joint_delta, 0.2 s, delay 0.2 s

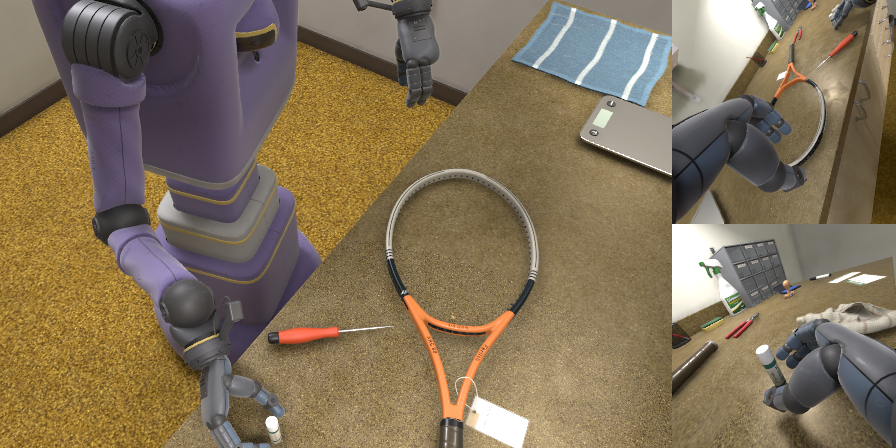R joints 1 21 39 104 4 -47 86, 444 -644 29, 87 -5 -50, -5 -100 2, 39, tips 16 13 106, 26 68 107, 7 68 107. L joints 99 15 -86 95 -105 59 -152, 492 -68 174, 5 -3 -100, -55 83 -5, 44, tips 17 -10 105, 26 -70 106, 7 -70 106. Torso joints 367. Camera 606 -848 777, -19 59 -78, 95 30 0

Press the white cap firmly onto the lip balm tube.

R441514556607562423491511t500494500i500506500m500506500 L500500500500500500500501t500500500i500500500m500500500
